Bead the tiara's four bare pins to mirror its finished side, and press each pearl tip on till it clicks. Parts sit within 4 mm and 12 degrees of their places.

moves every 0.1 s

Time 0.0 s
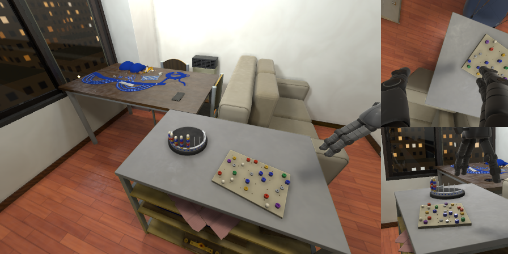C538 R637598341500600499400500509152t500408677i515590678m485590678e672477242

R499498499
B495500500
B481500500
B466500500
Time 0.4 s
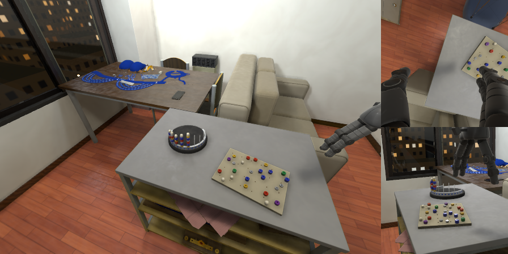C538 R637598340500600498400500509152t500408677i515590678m485590678e672477242

R498496494 B458500500
B459500500
B469500500
B485500500
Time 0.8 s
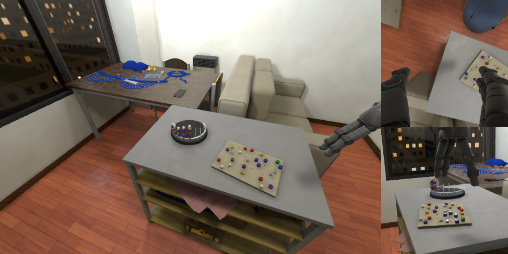C538 R638597342500600500400500509152t500408677i515590678m485590678e672477245

hold
hold
hold
hold
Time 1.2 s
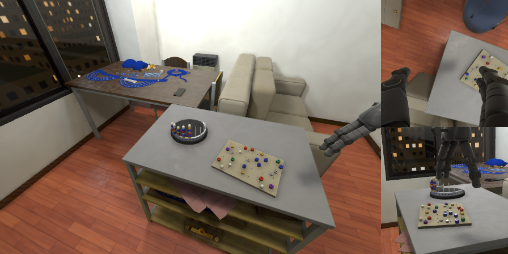C538 R637598341500600499400500509152t500408677i515590678m485590678e672477242

hold
hold
hold
hold
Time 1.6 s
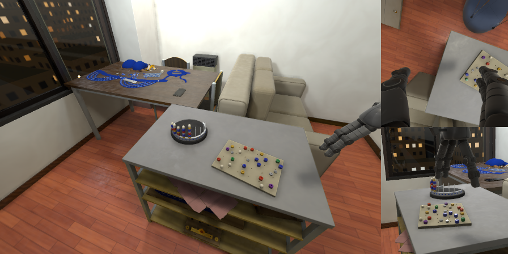C538 R637598341500600499400500509152t500408677i515590678m485590678e672477242

hold
hold
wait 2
R500499499
R500498498
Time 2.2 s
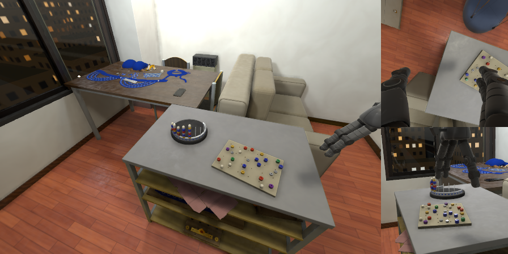C538 R638598341500600499400500509152t500408677i515590678m485590678e672477242

R500498497500499500500
R501498497
R502498497501498500500
R502498496
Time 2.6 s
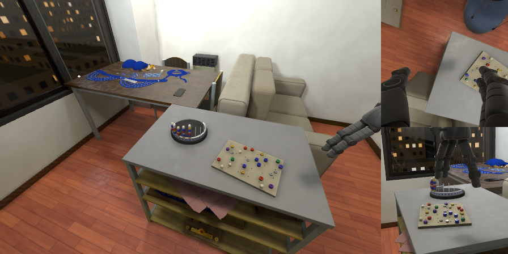C538 R639598340500600500400500506152t500408677i515590678m485590678e673478241

R502499495501498501500
R503499495500498501500
R503498495500498500500
R503498494501498500500e503503492
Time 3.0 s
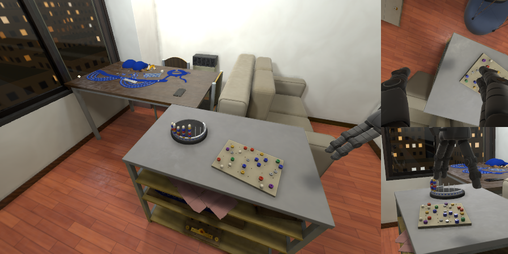C538 R640598338499600500400499504152t500408677i515590678m485590678e674479238

R503499493501497501500e504505490
R504499493501496501500
R504499493501496501500
R504499493501497500500
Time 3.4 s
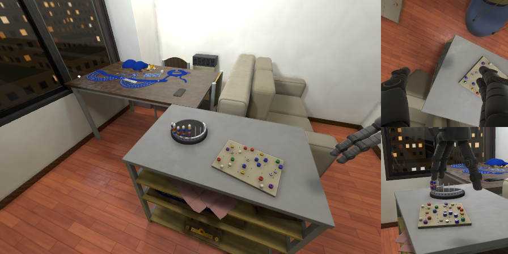C538 R642598335497600502400497498152t500408677i515590678m485590678e676481233

R504499492501496500500
R504500492501496501500
R504500492501495501500
R504501492501495501500e505508488
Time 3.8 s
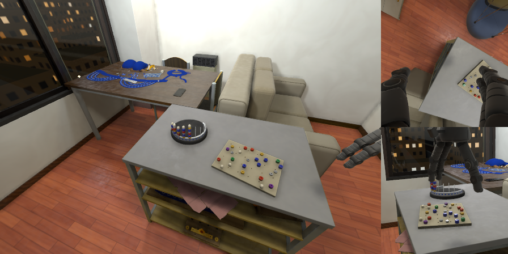C538 R645599333495600503400496492152t500408677i515590678m485590678e678485228

R504501492501495501500e505508487
R503501491502495501500e506511486
R503501491502494501500
R503502491502494501500
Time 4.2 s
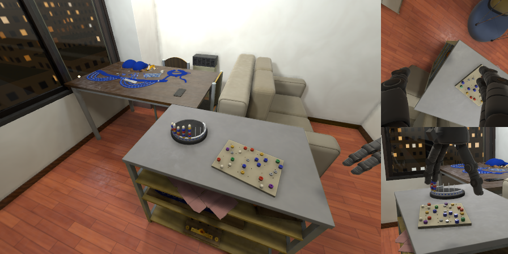C538 R647600329493600505402494483152t500408677i515590678m485590678e680488222

R503503491501494502500
R502503492501493502500
R501503492502493501500
R500504492503492501500e508519486
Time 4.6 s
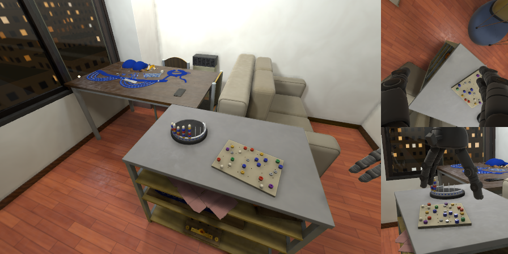C538 R648602326490599507404492474152t500408677i515590678m485590678e682493216

R499505492503492502500e509522485
R499505492502492502500e508520488
R499505492502492502500e507519488
R497506493502491502500e507519489
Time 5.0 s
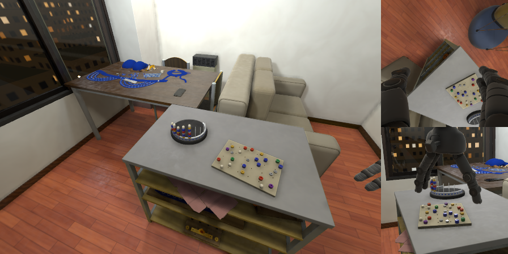C538 R648605323485598509408490462152t500408677i515590678m485590678e685500210

R496506494503490502500e506519491
R495506495503490502500e507520490
R495507495503490502500e507521491
R494508495503490502500e507521491
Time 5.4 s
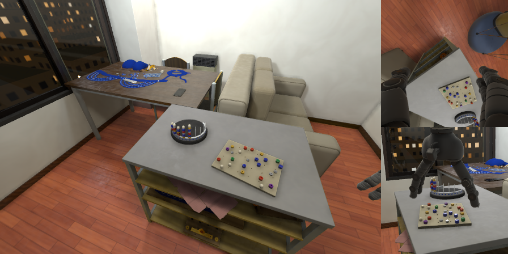C538 R646608321480597511415489448152t500408677i515590678m485590678e688508206

R493507496504489502500e506522492
R492507496504489501500e506522493
R490507497504489501500e506523495
R489507498504488502500e505521496
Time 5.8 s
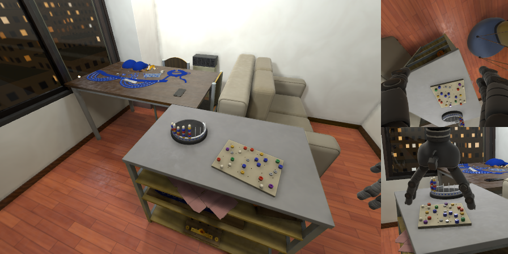C538 R643612320476596513426490434152t500408677i515590678m485590678e690518204

R489507499504488502500e505521497
R488508500504488502500e505520498
R487507501504487502500e506521499
R486507501505487501500e505521499
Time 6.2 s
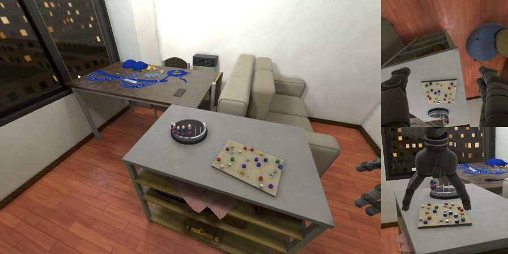C538 R638616320470594514440493421152t500408677i515590678m485590678e693527203

R486506501505487501500e504519500
R484506501505486501500e504519502
R484506502505486501500e504519504
R483505503505486501500e504518505
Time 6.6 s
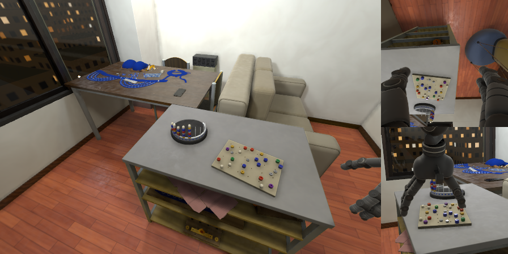C538 R632619321466593515457499410152t500408677i515590678m485590678e695536205

R483505504506485501500e503518506
R482504504506485501500e503517506
R481503504506485501500e503516507
R481503504506485500500e503513508
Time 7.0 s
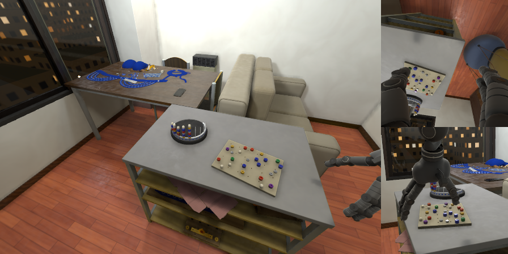C538 R624621323461591515478506403152t500408677i515590678m485590678e696544209

R481503505506485500500e503513510
R480503505506485500500e503512510
R481501505507485500500e502512509
R481500504507485500500e501512510
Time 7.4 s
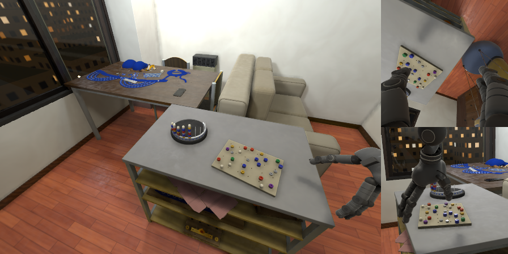C538 R617623325458590514500516401152t500408677i515590678m485590678e697550214

R480499505507484500500
R480500505506484499500
R481500505506485499500
R481499505507485499500
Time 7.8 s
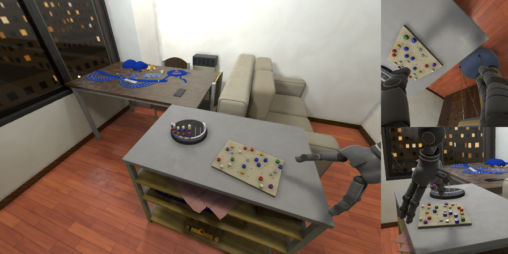C538 R609623328456589513523525406152t500408677i515590678m485590678e698555221

R481498504507485499500
R481498503506485499500
R482498504506485498500
R483497504507485498500
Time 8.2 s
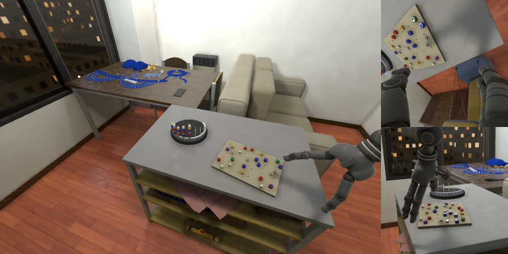C538 R602623330455589511544533416152t500408677i515590678m485590678e698559229

R483497503507485498500
R483497503506485498500e500498513
R484496503506485498500
R483495503507483498500
